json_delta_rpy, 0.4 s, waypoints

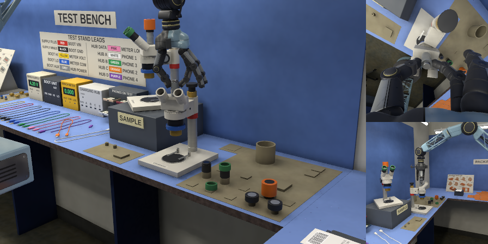R 857 20 304, 3 -4 -100, 41 -91 5, 21, tips 0 -24 175, 30 95 176, 0 20 177, -30 94 176. Base. Camera -322 -855 599, 78 56 -29, 58 -82 -2

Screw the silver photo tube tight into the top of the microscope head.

{"arm": {"position": {"x": -1.2, "y": 1.6, "z": 0.0}, "rotation": {"roll": 0.5, "pitch": 0.3, "yaw": -44.0}, "grip": 0.04, "thumb": {"thumb_x": 0.0, "thumb_y": 18.0, "thumb_z": -7.0}, "index": {"index_x": 0.0, "index_y": -0.4, "index_z": 0.2}, "middle": {"middle_x": 0.0, "middle_y": -26.0, "middle_z": -12.0}, "ring": {"ring_x": 0.0, "ring_y": -0.1, "ring_z": 0.0}}, "base": {"forward": -0.5, "left": 0.0, "turn_left": 0.0}}
